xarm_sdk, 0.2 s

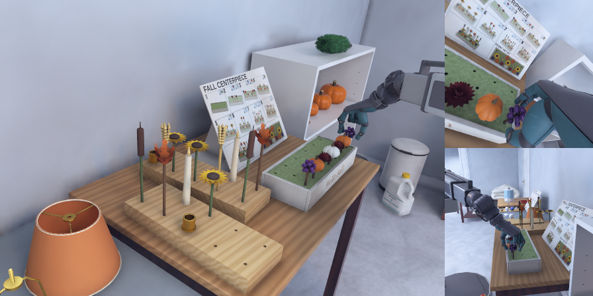R 232 -651 123, 0 -1 -100, 79 -61 0, 48, tips 15 16 122, 24 79 124, 6 79 123, -8 31 78, -18 32 70. Base. Camera 476 598 579, 14 -89 -42, -98 -19 9
arm.set_servo_cartesian([231.8, -650.7, 122.6, 179.7, 0.4, 52.1])
arm.set_gripper_position(442)
arm.move_thumb(14.6, 15.9, 122.1)
arm.move_index(24.2, 79.5, 123.6)
arm.move_middle(6.5, 79.2, 123.4)
arm.move_ring(-8.2, 31.4, 77.9)
arm.move_little(-18.2, 32.1, 70.3)
base.move(0.0, 0.0, 0.0)

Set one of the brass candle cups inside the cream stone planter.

arm.set_servo_cartesian([232.9, -650.0, 155.0, 179.7, 0.4, 52.1])
arm.set_gripper_position(439)
arm.move_thumb(14.6, 15.4, 122.1)
arm.move_index(24.3, 79.2, 123.6)
arm.move_middle(6.4, 78.4, 123.4)
arm.move_ring(-8.2, 31.4, 76.9)
arm.move_little(-17.5, 32.3, 70.2)
base.move(0.1, 0.1, 0.0)
